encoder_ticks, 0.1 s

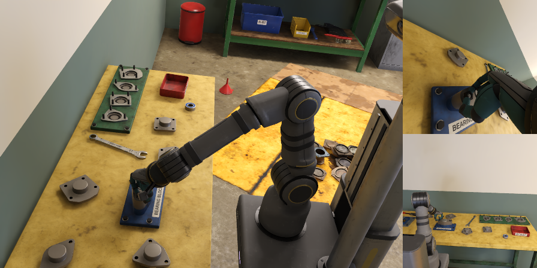R joints -11 6 10 118 -50 51 99, 461 44 65, 2 -3 -100, 68 -74 3, 4, tips 16 27 90, 15 50 92, 5 37 53. Torso joints 469. Base. Camera 355 809 836, -4 -81 -58, -99 -3 11
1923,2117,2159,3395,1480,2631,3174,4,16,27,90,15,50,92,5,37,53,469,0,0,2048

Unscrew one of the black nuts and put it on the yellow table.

1976,2025,2118,3496,1554,2354,2787,0,17,41,83,19,34,82,5,37,53,469,0,0,2048
